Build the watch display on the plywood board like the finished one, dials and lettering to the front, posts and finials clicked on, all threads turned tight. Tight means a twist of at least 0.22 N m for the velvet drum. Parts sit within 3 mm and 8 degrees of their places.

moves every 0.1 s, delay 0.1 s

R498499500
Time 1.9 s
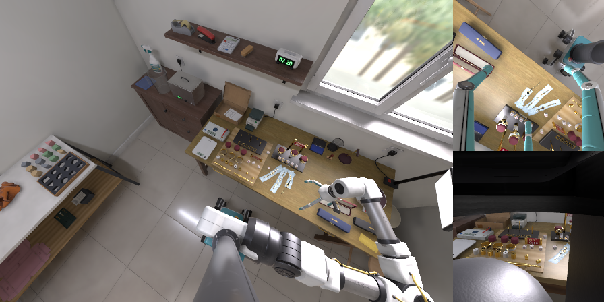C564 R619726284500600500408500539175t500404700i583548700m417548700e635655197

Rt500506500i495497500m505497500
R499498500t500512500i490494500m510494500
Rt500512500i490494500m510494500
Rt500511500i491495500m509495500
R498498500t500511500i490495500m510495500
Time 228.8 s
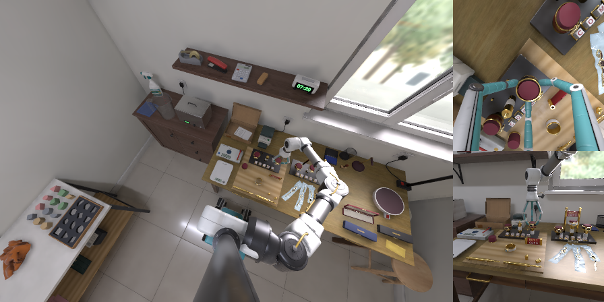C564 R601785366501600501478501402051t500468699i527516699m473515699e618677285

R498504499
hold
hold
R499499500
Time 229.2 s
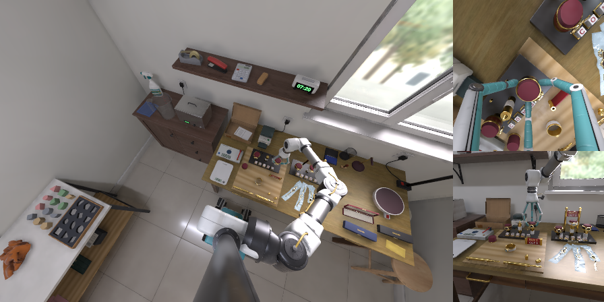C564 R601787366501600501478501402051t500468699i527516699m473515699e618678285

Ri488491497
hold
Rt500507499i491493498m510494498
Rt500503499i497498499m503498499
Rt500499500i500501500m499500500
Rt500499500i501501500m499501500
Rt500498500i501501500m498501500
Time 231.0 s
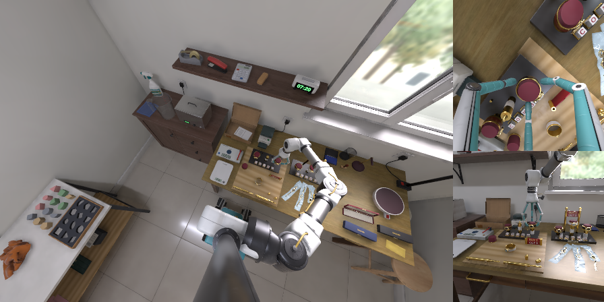C564 R601787366501600501478501402062t500462699i532518699m468518699e618678285

R495470499500494500500e507483499
R489467498500485500500
R479474498499468500500
R469485497499452500500
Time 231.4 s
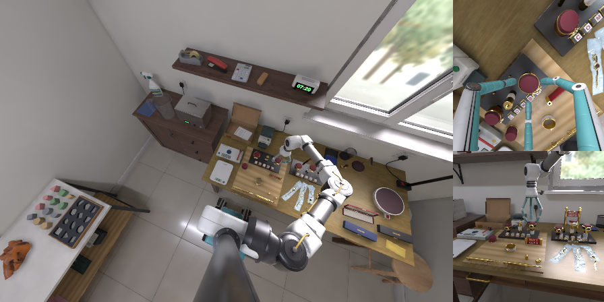C564 R600778366501600501488501401062t500462699i532518699m468518699e620673285

R462494496499441500500
R459498496500437500500
R459499496500435500500
R458501496500435500500
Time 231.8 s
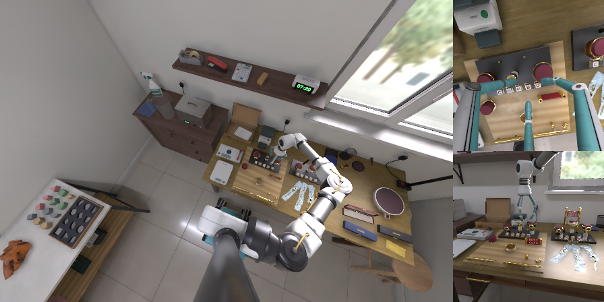C564 R587776365500600500553500415062t500462699i532518699m468518699e619672287

R455503496500436500500
R452507496500439500500
R446514495500442500500
R441520494499446500500
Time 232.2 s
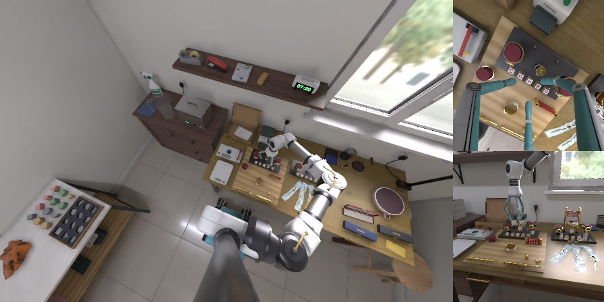C564 R573778364500600500596500473062t500462699i532518699m468518699e615672291

R437524494499448500500e470512524
R436526495500449500500
R436526495500449500500
R438526494500451500500
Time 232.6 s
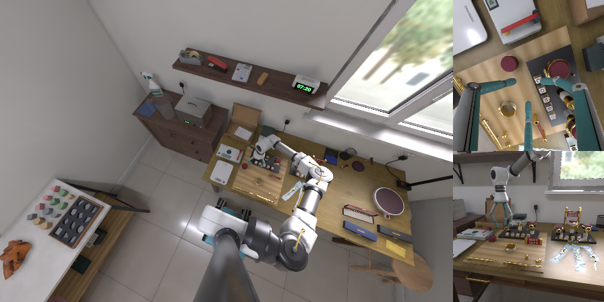C564 R552786362500600500594500534062t500462699i532518699m468519699e606676299

R450526495500460500500
R464525496500472501500
R481517497500485501500
R491509498
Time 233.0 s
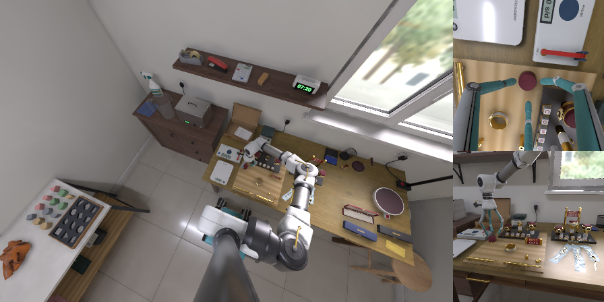C564 R537795361500600499570500571062t500462699i532518699m468519699e595682305

R497502499501498500500
hold
hold
hold
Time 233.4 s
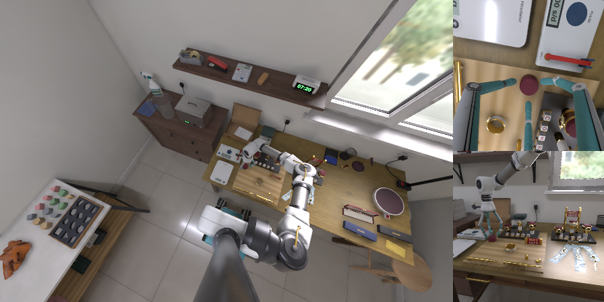C564 R535797360500600500568500574062t500462699i532518699m468519699e593684306

R500505500
R500511500
R499516499
R499515499
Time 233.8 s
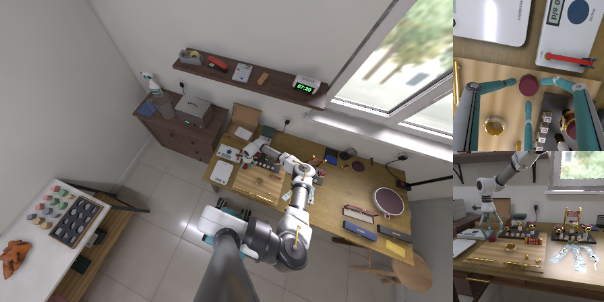C564 R536799361500600500568500573062t500462699i532518699m468519699e593684306

R499511499
hold
hold
hold
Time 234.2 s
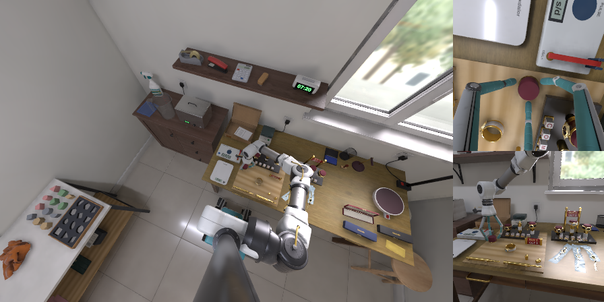C564 R536803361500600500568500574062t500462699i532518699m468519699e591687305

hold
Rt500504500i496498500m504498500
hold
Rm504498500
Rt500504500i496498500m504498500
Rm504498500
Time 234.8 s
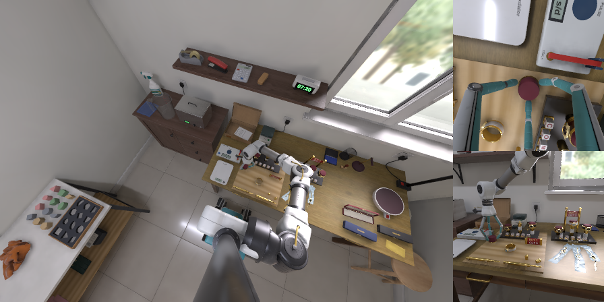C564 R536803361500600500568500573054t500466699i529517699m471517699e591687305

Rt500504500i496498500m504498500
Rt500504500i496498500m504498500
Ri496498500m504498500
Rt500501500i497498499m503498499
Rt500506498i490494497m510494497
Rt500512497i483490495m517490495
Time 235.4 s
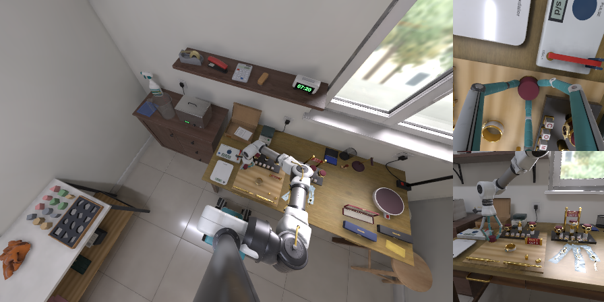C564 R536803361500600500568500573046t500471699i526515700m475515700e591687305

Rt500515496i481489494m519489494
hold
hold
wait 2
R501493500500499500500
